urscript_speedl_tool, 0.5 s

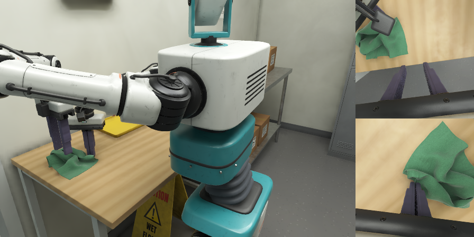R -353 522 890, -1 100 0, -100 -1 -5, 2. L -370 393 710, 0 100 0, 82 0 -57, 44. Base. Camera 536, 0 38 92, 100 1 0

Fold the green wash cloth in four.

speedl(in_tool([-0.019, -0.034, -0.054, 0.01, 0.01, 0.18]), a=5) # right
rq_move(255) # right
speedl(in_tool([0.013, -0.033, 0.054, 0.00, 0.00, 0.02]), a=5) # left
rq_move(167) # left
set_base([0.000, 0.000, 0.000])
